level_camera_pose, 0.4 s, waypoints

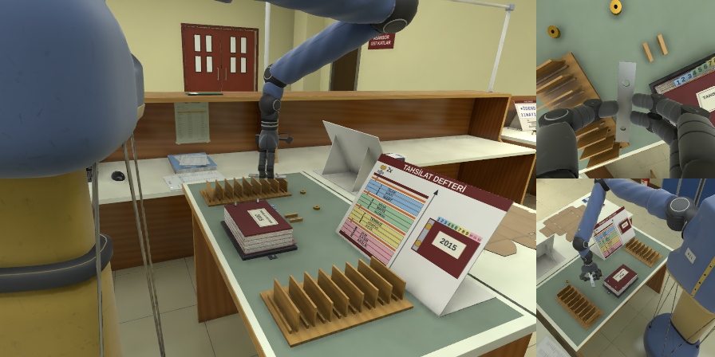R 11 396 1170, 0 100 2, -14 2 -99, 16, tips 0 -21 159, 15 18 160, -15 17 161. Base. Camera 1333, 1 33 94, 100 -3 0
R503599543500600502486502401016t500500500i500500500m500500500 B500500500

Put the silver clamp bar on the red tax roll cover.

R489601509500600501526501404001t500506497i500496498m500494497
